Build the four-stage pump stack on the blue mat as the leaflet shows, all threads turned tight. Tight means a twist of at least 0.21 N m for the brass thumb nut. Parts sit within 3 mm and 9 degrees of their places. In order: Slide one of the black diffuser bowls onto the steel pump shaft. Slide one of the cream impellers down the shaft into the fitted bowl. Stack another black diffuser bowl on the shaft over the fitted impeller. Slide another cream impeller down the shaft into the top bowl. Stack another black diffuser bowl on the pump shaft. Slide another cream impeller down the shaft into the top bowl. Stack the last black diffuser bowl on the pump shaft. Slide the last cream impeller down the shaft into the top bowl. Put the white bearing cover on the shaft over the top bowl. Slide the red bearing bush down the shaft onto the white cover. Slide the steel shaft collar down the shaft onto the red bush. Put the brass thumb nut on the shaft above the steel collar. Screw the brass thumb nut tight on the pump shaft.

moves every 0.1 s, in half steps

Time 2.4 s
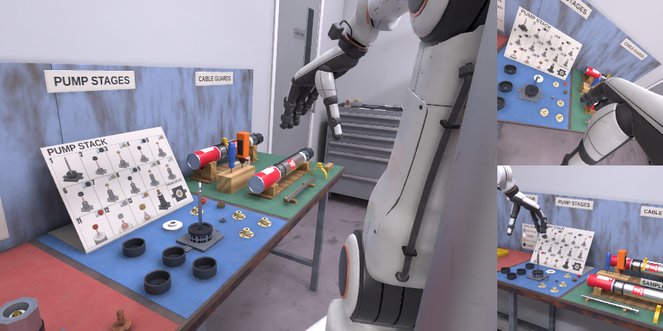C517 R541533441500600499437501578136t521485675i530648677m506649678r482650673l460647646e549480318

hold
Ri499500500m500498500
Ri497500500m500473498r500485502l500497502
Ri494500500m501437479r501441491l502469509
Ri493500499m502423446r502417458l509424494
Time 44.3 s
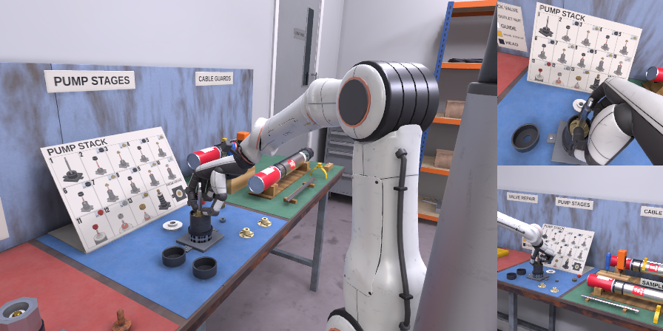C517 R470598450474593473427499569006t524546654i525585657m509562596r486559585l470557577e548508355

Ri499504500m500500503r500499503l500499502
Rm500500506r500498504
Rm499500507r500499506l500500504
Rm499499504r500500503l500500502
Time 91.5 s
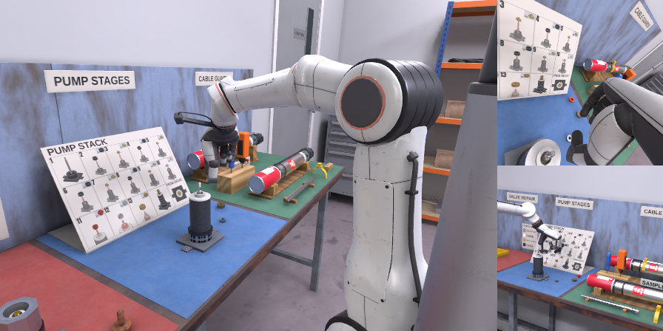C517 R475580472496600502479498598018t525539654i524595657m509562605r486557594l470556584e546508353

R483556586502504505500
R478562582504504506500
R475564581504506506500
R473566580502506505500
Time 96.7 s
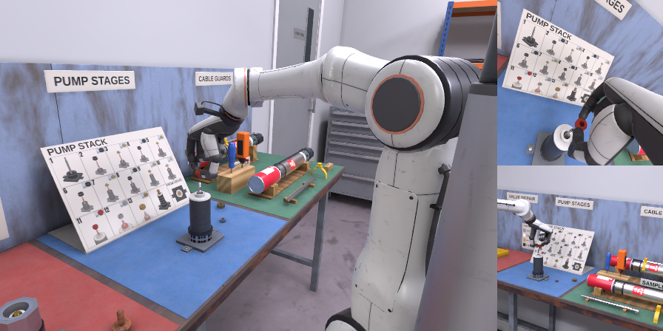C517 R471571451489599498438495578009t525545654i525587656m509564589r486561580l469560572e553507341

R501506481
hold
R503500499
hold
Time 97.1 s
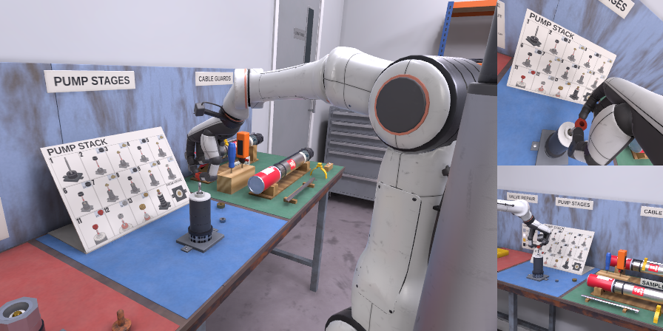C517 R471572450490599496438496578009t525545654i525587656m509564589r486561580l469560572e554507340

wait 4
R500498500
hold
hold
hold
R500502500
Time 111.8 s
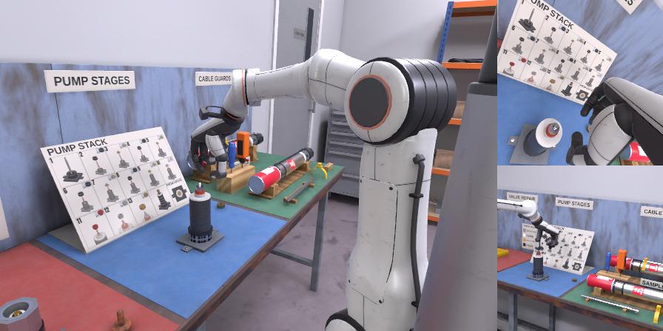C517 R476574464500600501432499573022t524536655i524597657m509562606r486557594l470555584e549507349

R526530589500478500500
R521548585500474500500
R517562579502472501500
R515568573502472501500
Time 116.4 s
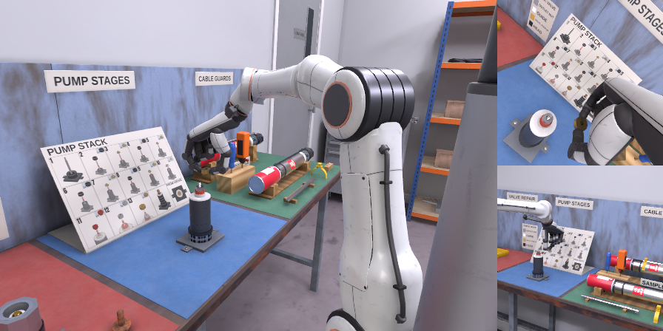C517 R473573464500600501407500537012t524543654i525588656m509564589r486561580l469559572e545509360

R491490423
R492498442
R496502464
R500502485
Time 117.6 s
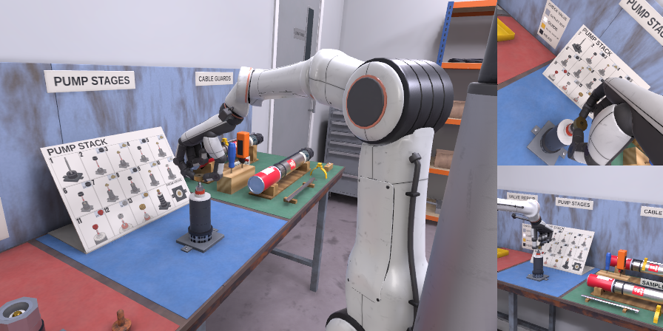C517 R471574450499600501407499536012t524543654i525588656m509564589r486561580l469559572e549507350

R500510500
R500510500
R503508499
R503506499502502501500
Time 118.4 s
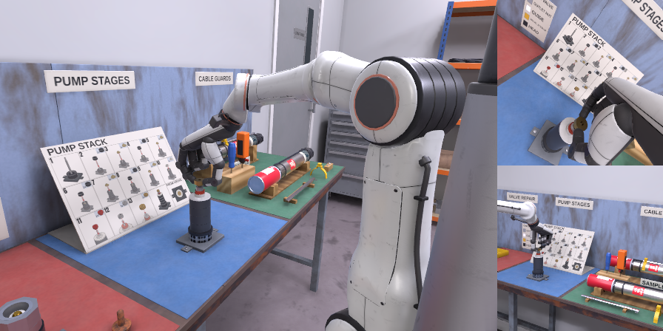C517 R471577451499600501415499553012t524543654i525588656m509564589r486561580l469559572e551507346

R503498497502538501500
R501498498502536501500
R501496498502524501500
hold
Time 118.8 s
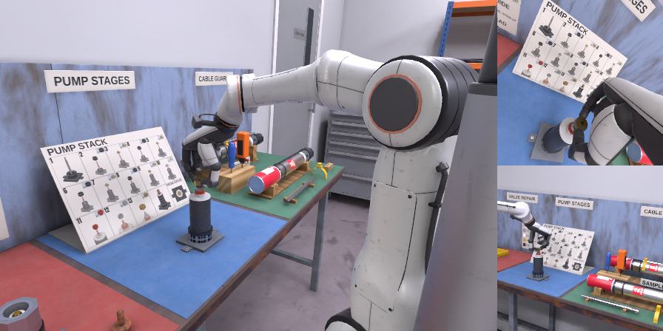C517 R471577450499600501431499572012t523543654i525588656m509564589r486561580l469559572e553507342

hold
hold
R500498500499500497500t501503499i501497498
R500500500497498497500t500501500i500499500
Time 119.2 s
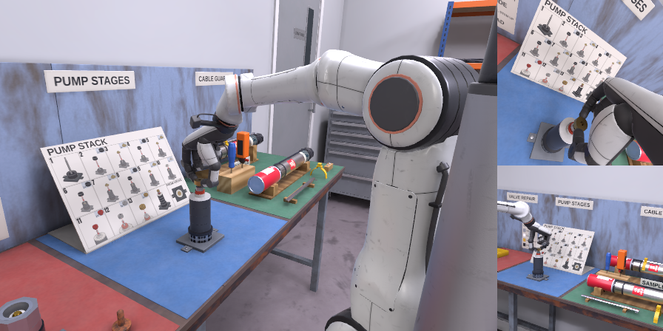C517 R471577451500600501431500572012t523542654i525588656m509564589r486561580l469559572e553507342

R500500500499490497500t500499500i500501500
R501498498500480500500t500499500i499502500
R499500497503474503500t500498500i500503500
R502502496505474509500t500497500i500503500
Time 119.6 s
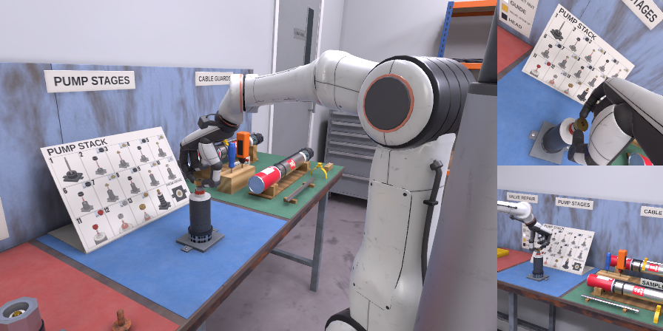C517 R471577450499600502421498561016t523540654i525591656m509564589r486561580l469559572e552507343

R506504496508474512500t500491500i499508500m500499506r500497504l501497503
R509504495508476512500t498487507i497513506m500499508r500496505l501496505
R509500495506476511500t496487515i497516516m500500508r500500507l501498507
R509494495505474513500t498487520i498511519m500500508r500499505l500499505
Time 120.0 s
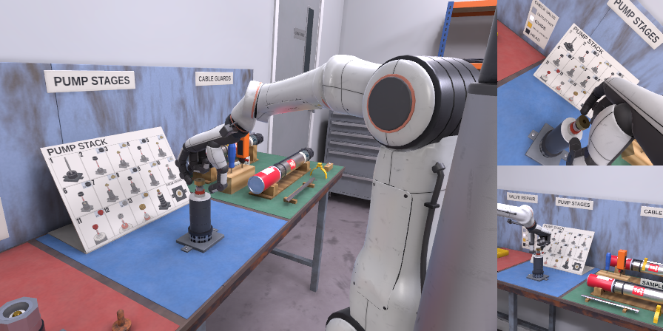C517 R471577449489599507411487544039t520526666i521608669m509563598r486559586l469556578e553507342

R510492496503476512500t501493514i500505512m500499507
R512492497503476512500i500504505m500499506r500500503l500500502
R514494497503474512500t501499501i500503502r500500503l501500502
R515494500502474512500t502499500r500499504l501500502
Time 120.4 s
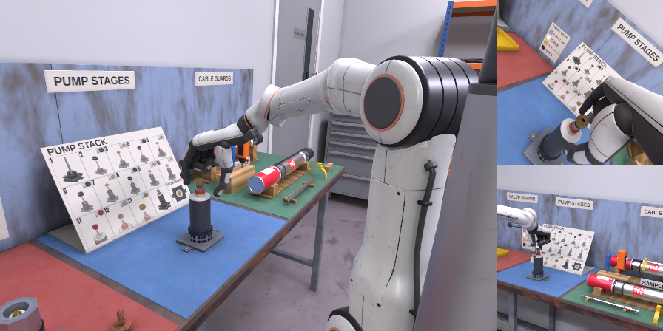C517 R473576449478597507406477525046t522521676i521614678m509562605r486558590l469556582e553507343

R516494503499476508500t502498500r500500503l501500503
R516494503498478504500t499499500r500500503
R511496500498486499500
hold
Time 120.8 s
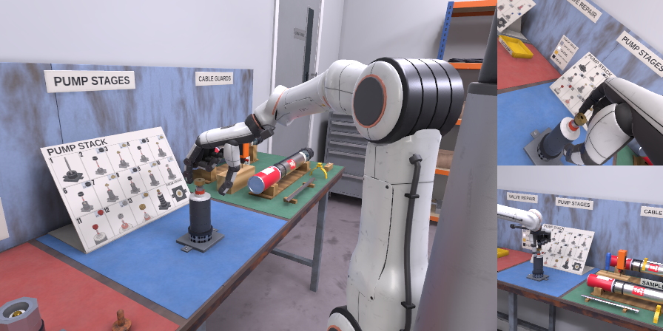C517 R476575449475597504404475513047t522519676i521614678m509562605r486557594l470556584e551507348

hold
R501498498500500500500
hold
R504500502
R518500510
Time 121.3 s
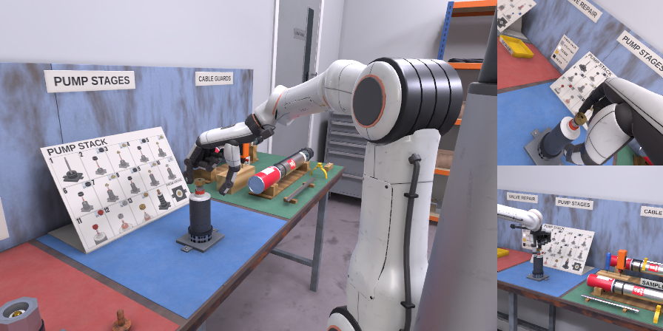C517 R476575449475597504404475513047t521519676i521614678m509562605r486557594l470556584e551507349

R532500518499500502500
R536500517
R535500510
R536498498i501492500
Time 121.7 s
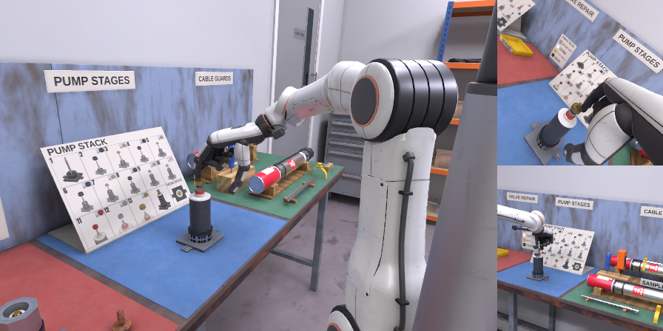C517 R483575453474597504404474513051t521519676i519621678m509562605r486557594l470556584e551507351

R533498484500498500500i502490500
R523498471i503489500
R512500466i503493500
R496500459
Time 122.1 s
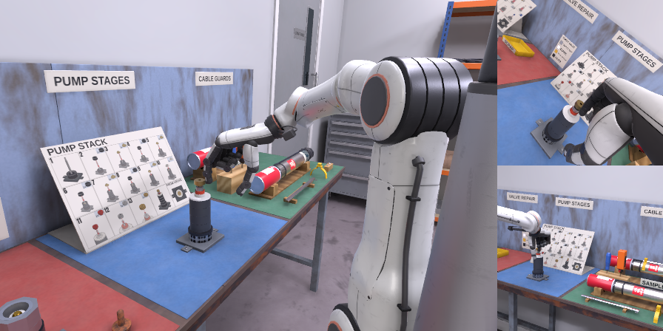C517 R488575448474596504405473514045t521519676i521608678m509562605r486557594l470556584e553507346

R483502463i503500500
R475500477i502504500
R469500487i501507500
R468500499i500510501
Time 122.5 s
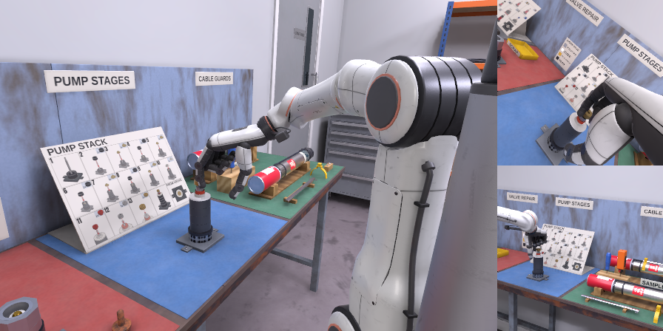C517 R482575443474597503404474512044t521519676i524606677m509562605r486557594l470556584e553507342

R469500513i499512501
R478500526i498511501
R489500532i498510500
R504500532i497504500
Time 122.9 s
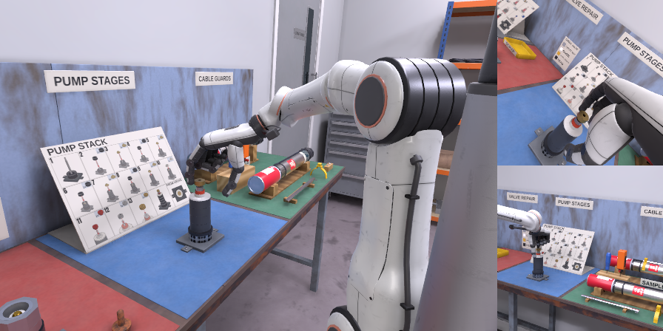C517 R478575449475597503404474512050t521519676i523620678m509562605r486557594l470556584e552507348

R515500530i497500500
R525500519i497497500
R529500508i499494500
R530498495i500492500
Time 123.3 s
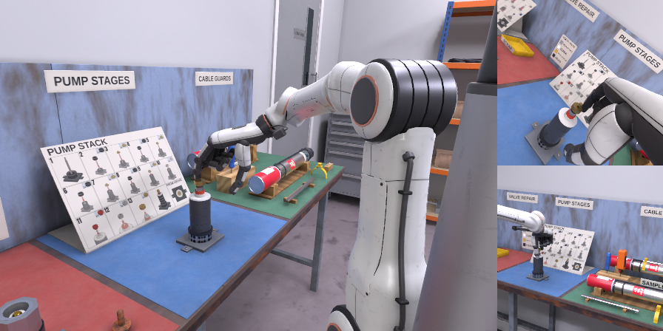C517 R483575453474597503404474513052t521519676i518622678m509562605r486557594l470556584e551507351

R530498485i502490500
R522498473i503489500
R511500463i504489500
R496500459i504493500
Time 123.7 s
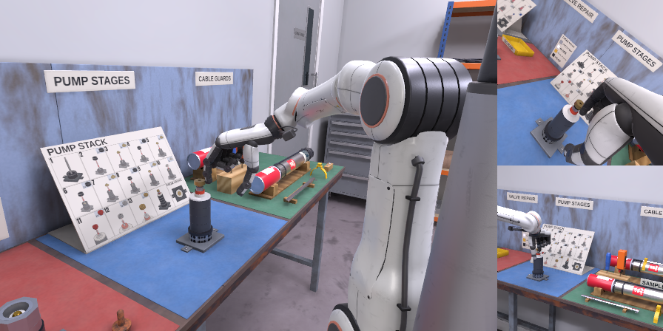C517 R488575449474596504405473514045t521519676i520609677m509562605r486557594l470556584e553507346

R482502460i504499501
R474500474i502504501
R469500487i501507501
R466500499i500510501
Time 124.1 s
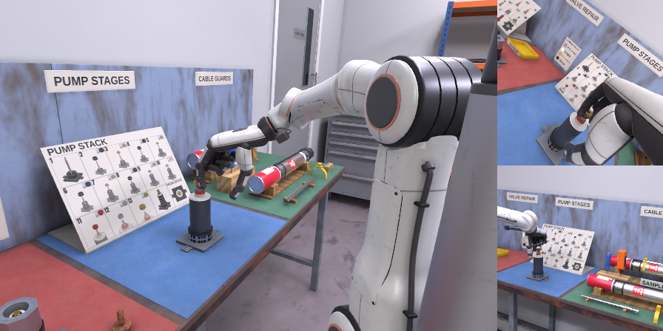C517 R482575443474597503404474513043t521519676i524606678m509562605r486557594l470556584e553507342

R469500513i499512500
R478500526i498511500
R488500534i497509500
R501498533i497503500
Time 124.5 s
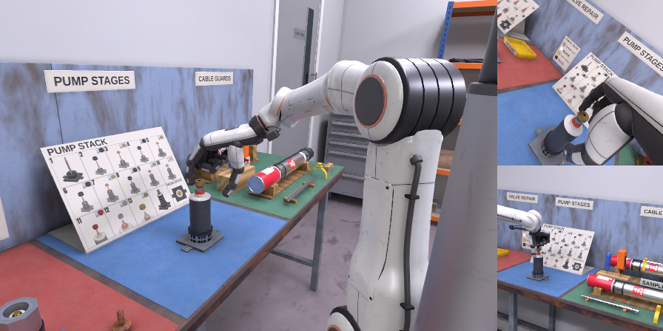C517 R478575448475597503404474512050t521519676i523619678m509562605r486557594l470556584e552507348

R514498530i497499500
R525498519i498497500
R531500509i498494500
R532500496i500493500
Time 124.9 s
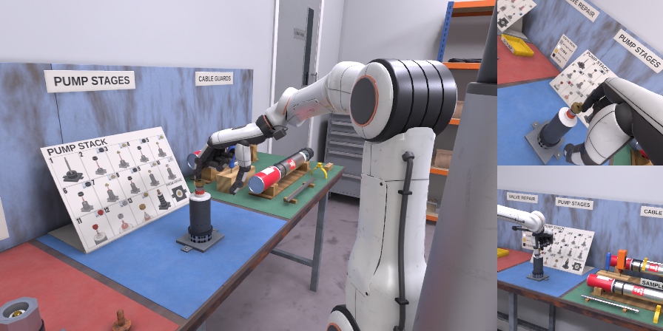C517 R483575453474597503404474513052t521519676i518622678m509562605r486557594l470556584e551507351

R529500484i501491500
R522498473i503489500
R511500463i504490500
R496500459
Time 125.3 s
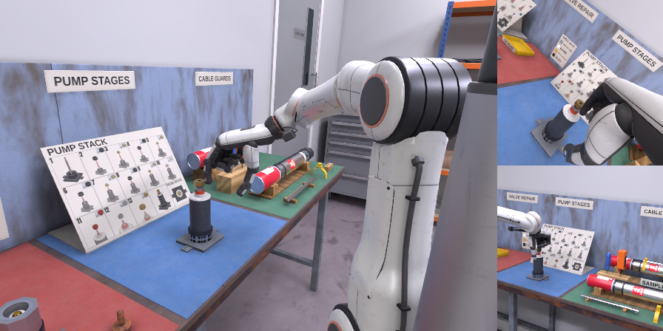C517 R488575448474596504405473514045t521519676i520609678m509562605r486557594l470556584e553507346

R482502460i504498500
R474500474i502503500
R469500487i501506500
R465500500i500509501
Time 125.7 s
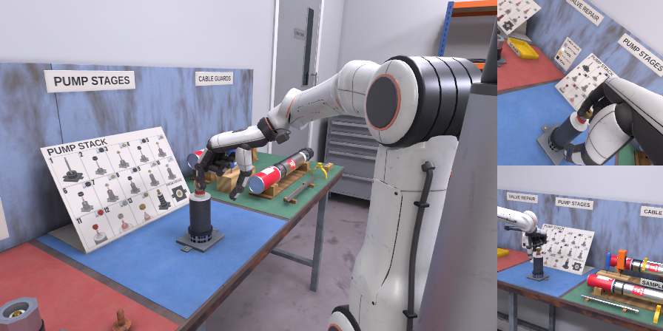C517 R482575443474597503404474513043t521519676i524605677m509562605r486557594l470556584e553507342

R467500512i499511501
R469498517i498512501
R471498516i497510500
R481498509i497505500
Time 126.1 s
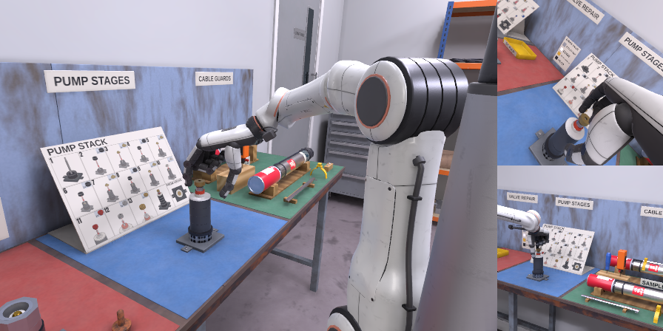C517 R476575447475597503404475512049t521519676i522618678m509562605r486557594l470556584e552507347

Ri499499500
Ri500496500
hold
R502500501
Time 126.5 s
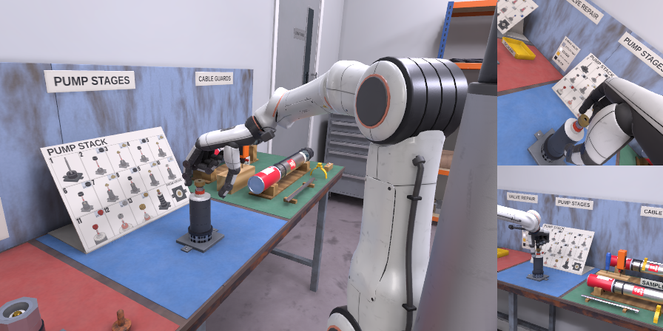C517 R476575447474597503404474512048t521519676i521615678m509562605r486557594l470556584e552507347

R513500514
R526498526500502500500
R531498528
R532500522
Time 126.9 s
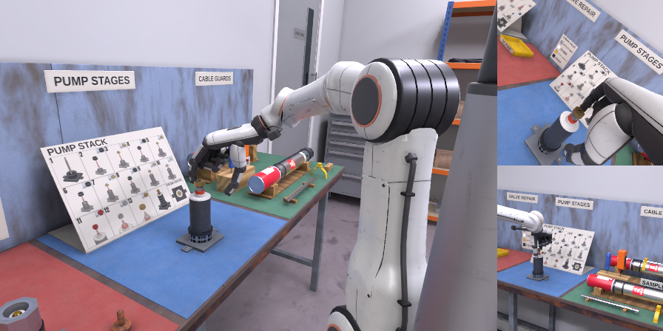C517 R480576452474597503404474513051t521519676i521621678m509562605r486557594l470556584e551507350

R534500508i500492500
R535498493i500490500
R531498478i502488500
R520498467i503488500
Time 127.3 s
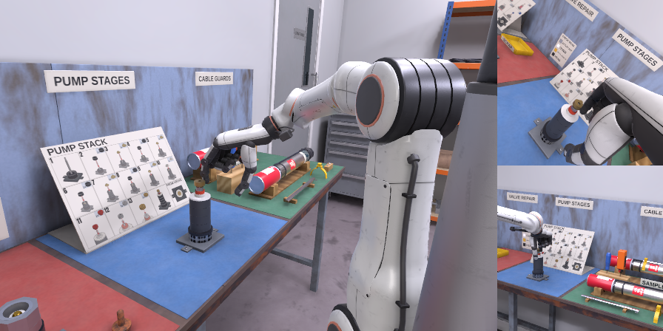C517 R487575451474596504405474515047t521519676i519613678m509562605r486557594l470556584e552507348

R505500463i504493500
R492502462
R480500470i502501501
R474498480i501504501
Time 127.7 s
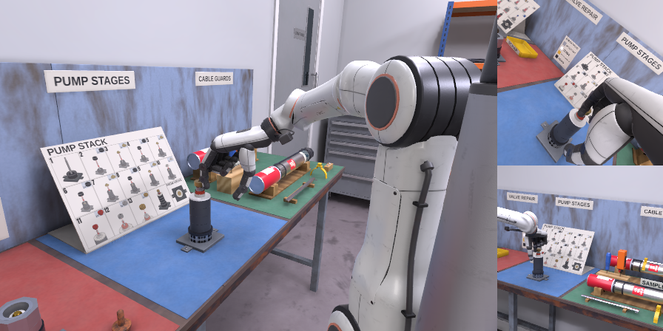C517 R486576445474597504404474514043t521519676i523605677m509562605r486557594l470556584e553507342

R468498493500498500500i500507501
R469500506i499510500
R474500520i498511500
R483498530i498512500
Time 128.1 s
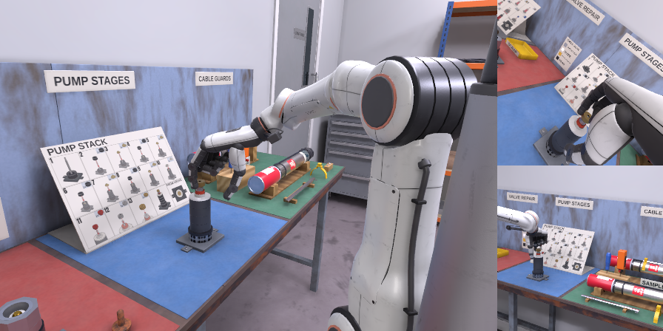C517 R479576445474597503404474512047t521519676i524613678m509562605r486557594l470556584e552507344

R497498538i497510500
R510498537i497503500
R523500527i497499500
R531500515i498496500
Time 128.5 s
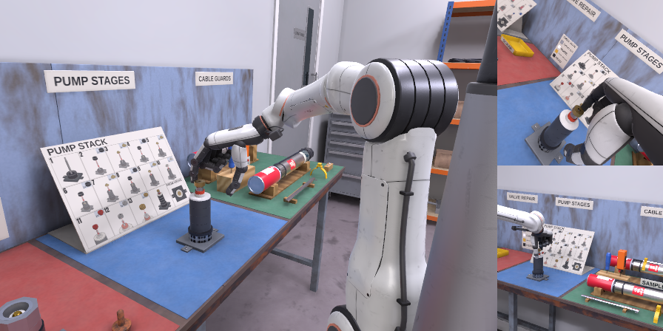C517 R481576452474597503404474513052t521519676i520623678m509562605r486557594l470556584e551507350

R533498503i500493500
R534498491i501491500
R536498487i502489500
R533500490i503490500
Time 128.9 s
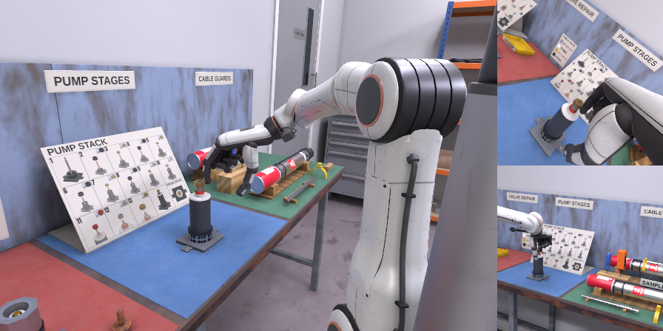C517 R488576451474596504405473513048t521519676i520614678m509562605r486557594l470556584e552507349

R503500512i502495500
R472498531i501501500
R449500522
R444498500
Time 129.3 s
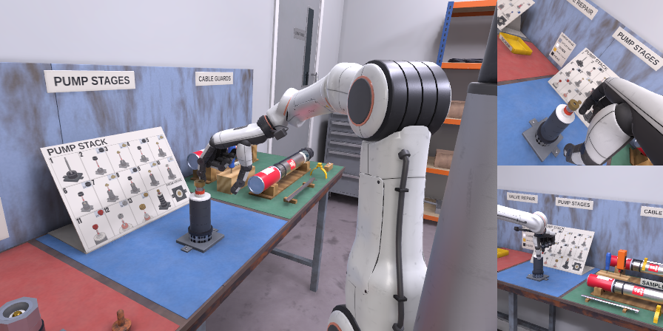C517 R482576455475597503404474513047t521519676i521613678m509562605r486557594l470556584e551508354

R453498474i500501500
R466496457502498501500t500501499i500497495
R478494469502490496500t501506492i501491484
R484494491499482491500t501511483i502488480
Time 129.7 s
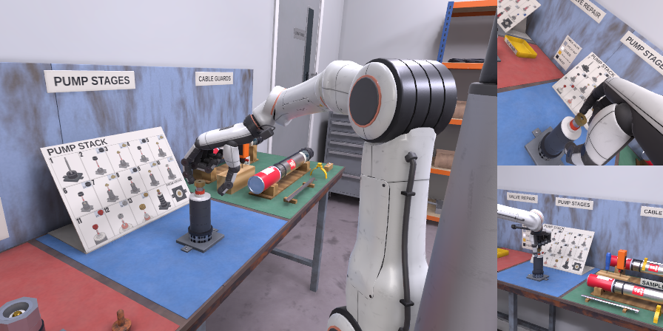C517 R475575449477597503403477508039t522524672i522607667m509562605r486557594l470556584e551507351

R485498505498474490500t501508484i500499500
R486502507500468489500t500502492i499507512
R487504505500466489500t501505493
R487504501500462489500
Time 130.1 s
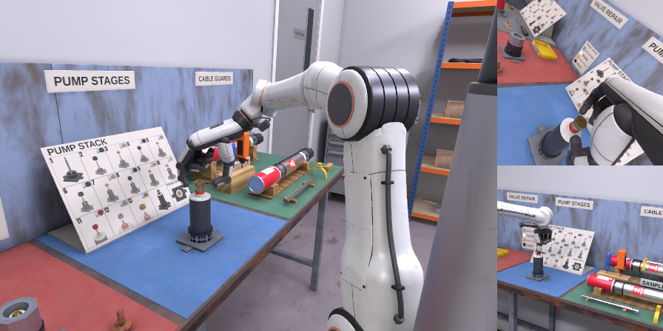C517 R472576450485599498402485484033t523533657i521611674m509562605r486557594l470556584e547510362

R489506500502460490500t501503496
R489508500503458488500t500500499
R492508499503458488500
R494506498503458488500
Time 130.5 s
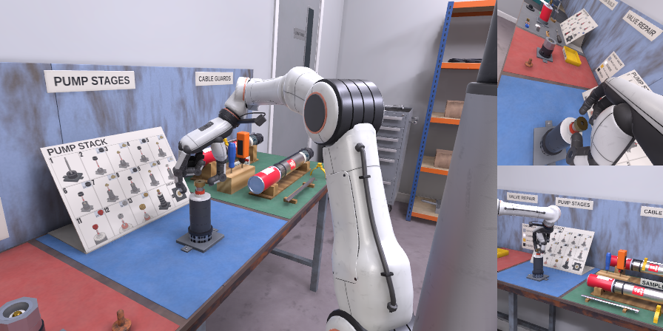C517 R470578450494600498412494453031t524534654i521611675m509562605r486557594l470556584e540514374

R497502497504460491500t499499502
R497500497506462492500t499500503i501493499m500500499r500500499l500500499
R499500497502464494500t500498500i500498496m500500501r499500500l500500501
R501498498499468497500t501500498i501494486
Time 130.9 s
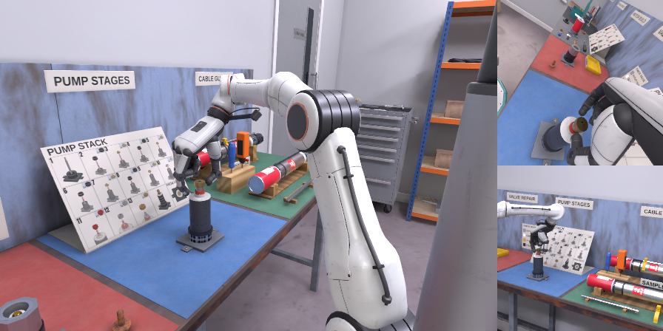C517 R470578450499600500429500430030t523533656i522607672m509562605r486557593l470556584e535519382

R501500498499472497500i502492483r500500501
R502498496501478498500i502491488
R501498498498488499500t500501500i501496495
R503498499498496499500i500497499
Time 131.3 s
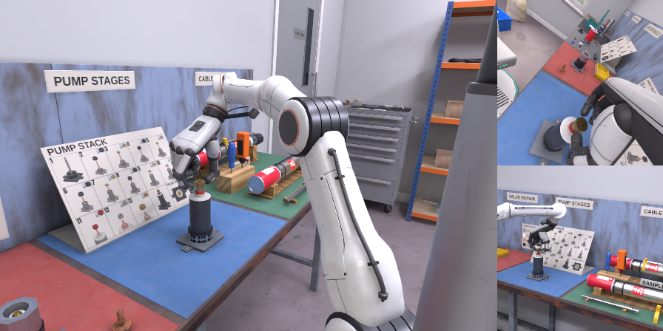C517 R470578450500600500439500421025t524534655i524597656m509562606r486557594l470556585e532522386

Rt500501500i500497500
Rt500502500
R501498498t500503500i500499500
Rt500509498i501493497m500500497r500500497l501500497
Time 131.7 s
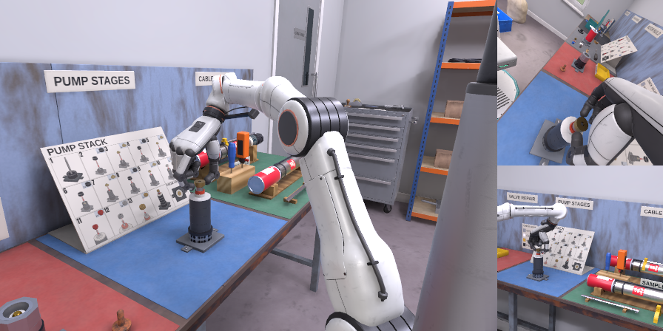C517 R470578450500600500439500421021t524536655i524595657m509562606r486557594l470556585e532522387

Rt500505500i500497500m499500500r500500499l501500500
R500498500
Rt500501500i500499500m499500500r499500500l500500501
Rt501507497i502492496m500500496r500500496l500500497
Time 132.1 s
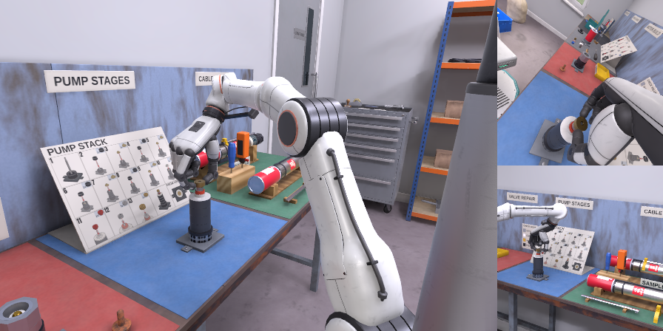C517 R470578450500600500439500421014t524541654i525591656m508562604r486557593l470556584e531523387

Rt502514494i503486493m501500495l501500496
Rt502514494i502487494m501500495r500500496l501501496
Rt502517494i502485495m500500495r500500496l501501496
Rm500500496r500500496
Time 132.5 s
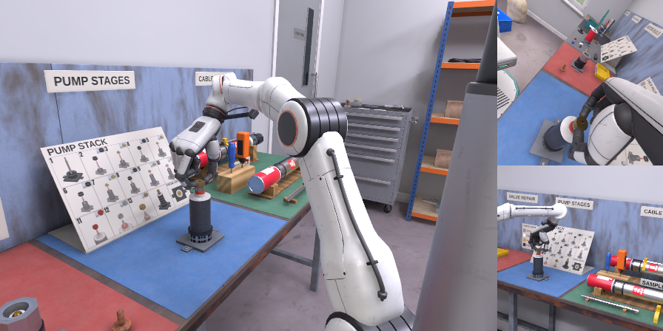C517 R470578450500600500439500421010t524543654i525587655m509562597r486557587l470557579e531523387

R501498498500516500500m500500496r500501496l500501497
R500500500500546500500t502517493m500500496r500501496l500501497
R502498501502568501500i503486493m500500496r500501496l500501497
R502498501502578501500m500501496r500501496l500501497
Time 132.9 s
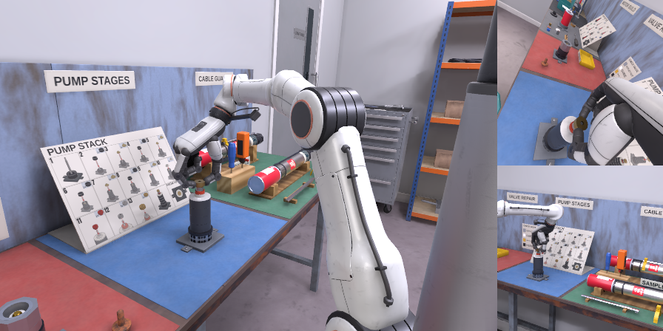C517 R470578450501600499414500448010t524543654i526587655m509562592r486558582l470558575e536518380

R502498501503586503500
R503498499503586503500m500502498r499502498l500501498
R503498499504582502500
R503498499504570502500
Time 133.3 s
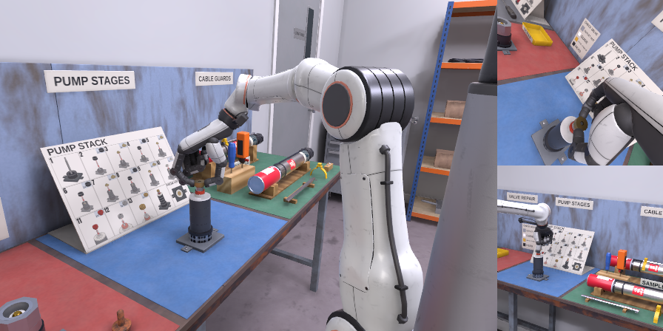C517 R471578451501600498400501507011t523543654i526587655m509564590r486560580l469559573e544510362

R503498499506558502500i502486494m500500499r500502499
R503498499504554502500
R503498499504552502500
R503498499504552500500
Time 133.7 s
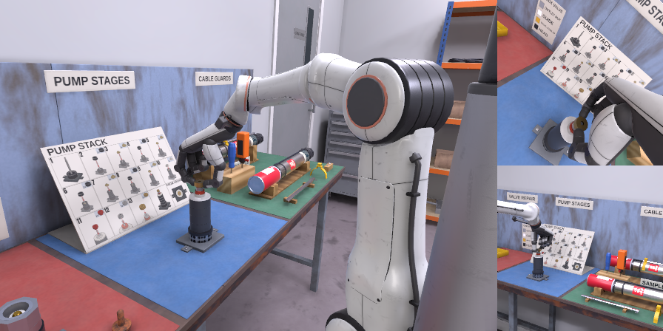C517 R471578451500600499409500542011t523543654i526587655m509564589r486561579l469559572e549507350

R503498499503552499500
R503498499503552499500
R503498499503552499500
R503498499502552501500
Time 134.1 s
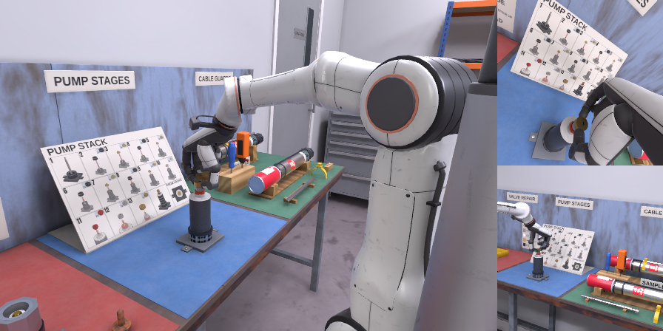C517 R471579451500600499436500577011t522543654i526587655m509564589r486561579l469559572e552507343

R503498499500552500500
R503498499501550498500
R503498497501552498500
R503500497501552498500t505517493
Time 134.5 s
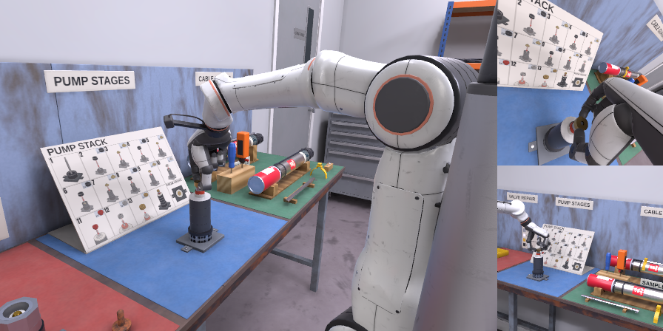C517 R471578450499600499470501595011t522544654i526587655m509564589r486561579l469559572e553507341

R503500499501552498500
R503498499501552498500
R503498497501552498500
R503500497501554498500
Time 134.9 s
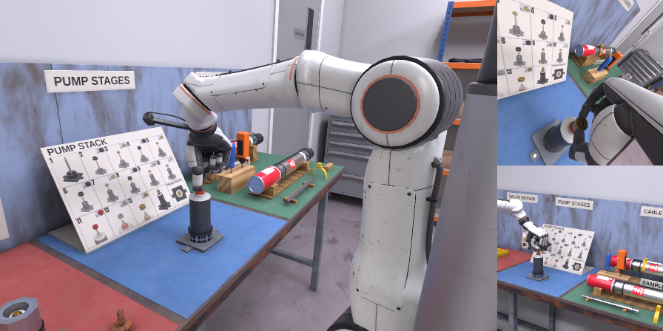C517 R472578450499600500509500600011t522544654i526587655m509564589r486561579l469559572e550507344

R503500497499552497500
R503500497499552497500
R503500497499550497500
R503500497498550499500
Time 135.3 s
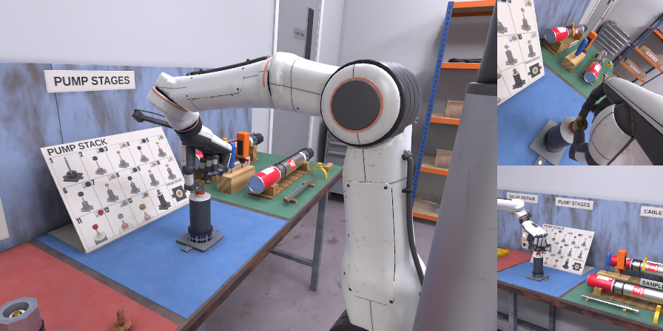C517 R472578450500600501541499591011t522543654i526587655m509564589r486561579l469559572e542508351

R503500497498554499500
R503500497498552499500
R503500497498550499500t506517493
R503500497498530499500
